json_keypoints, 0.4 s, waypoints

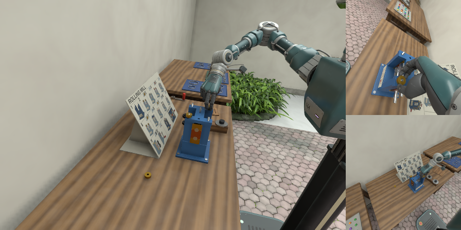R 445 -117 981, 0 0 -100, 27 96 0, 20, tips 14 29 124, 24 65 125, 6 64 125, -10 43 56, -22 42 51. Base. Camera 473 690 1362, 15 -86 -49, -97 -22 8
{"arm": {"points": [445.3, -117.1, 1100.9, 439.9, -136.3, 980.8, 450.9, -97.5, 980.9], "thumb": [13.7, 29.1, 124.0], "index": [23.8, 64.7, 124.8], "middle": [6.1, 64.3, 125.0], "ring": [-9.8, 43.1, 55.6], "little": [-22.1, 41.8, 50.7]}, "base": [0.0, 0.0, 0.000]}

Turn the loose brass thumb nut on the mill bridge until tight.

{"arm": {"points": [444.9, -117.2, 1101.8, 453.6, -141.4, 981.8, 438.4, -92.7, 981.8], "thumb": [13.2, 21.4, 124.0], "index": [24.4, 71.8, 125.0], "middle": [7.6, 72.0, 125.2], "ring": [-9.8, 41.1, 57.6], "little": [-22.1, 40.8, 52.7]}, "base": [0.0, 0.1, 0.000]}
